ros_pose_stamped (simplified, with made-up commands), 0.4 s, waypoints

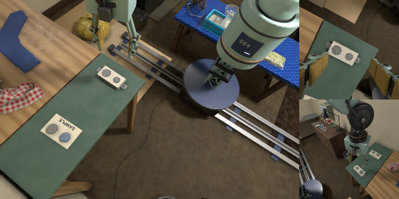R 694 -425 192, 0 0 -100, -34 94 0, 100. Camera 1026 -123 712, -41 -15 -90, -56 82 11
pose: {position: {x: 0.6941, y: -0.4252, z: 0.1922}, orientation: {x: 0.173, y: -0.985, z: 0.001, w: 0.001}}
gripper: {position: 0.1000}

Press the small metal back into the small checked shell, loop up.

finished: true
